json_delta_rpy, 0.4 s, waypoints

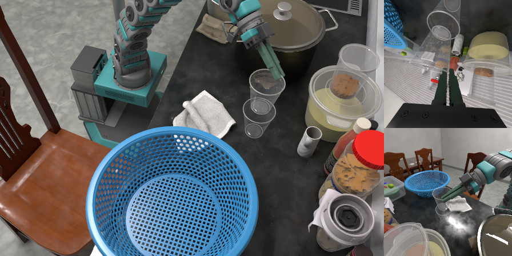R 662 -346 1023, 67 -52 -53, 51 84 -18, 4. Camera 633 -1111 1778, -15 56 -81, 96 29 2

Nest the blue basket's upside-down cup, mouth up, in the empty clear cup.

{"arm": {"position": {"x": 0.4, "y": 1.9, "z": -46.3}, "rotation": {"roll": 0.0, "pitch": 0.7, "yaw": 0.1}, "grip": 0.07}}
